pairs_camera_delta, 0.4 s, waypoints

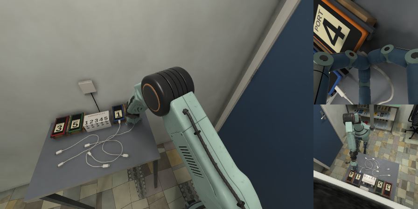R -161 100 852, -17 29 94, 26 93 -25, 4, tips 0 -3 129, 13 5 133, -13 5 132. Base. Camera 713, 0 -71 -70

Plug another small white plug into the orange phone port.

position x=-1 y=-3 z=+2 rotation rx=+0.0 ry=+0.0 rz=+0.0 grip=+19 thumb thumb_x=+0 thumb_y=-17 thumb_z=+3 index index_x=+5 index_y=+6 index_z=+0 middle middle_x=-4 middle_y=+5 middle_z=+0 | base forward=+0 left=+0 turn_left=+0.0
